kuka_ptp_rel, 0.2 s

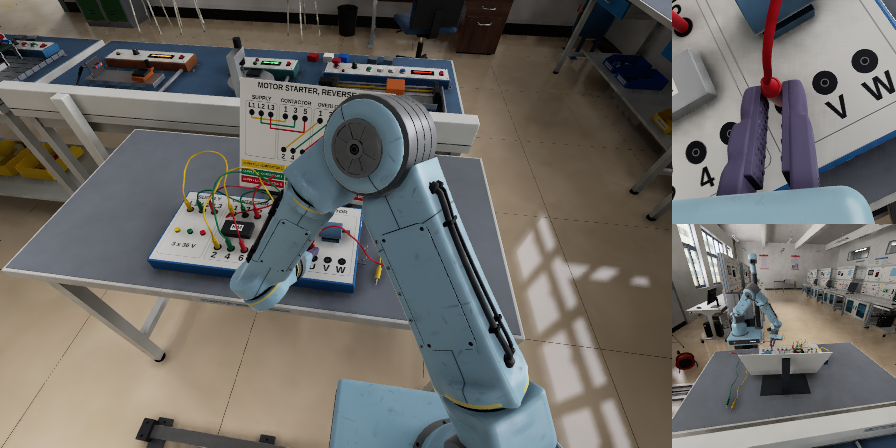R joints -33 45 34 123 -123 91 -49, 424 307 887, 77 -29 -57, -34 -94 1, 10. Torso joints 496. Base. Head 8 50. Camera 16 195 1479, 64 9 -77, 14 -99 0

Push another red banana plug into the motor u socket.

PTP_REL {A1 -0.28, A2 0.67, A3 -0.35, A4 -0.09, A5 -0.41, A6 0.06, A7 0.56}
GRIP(0.0)
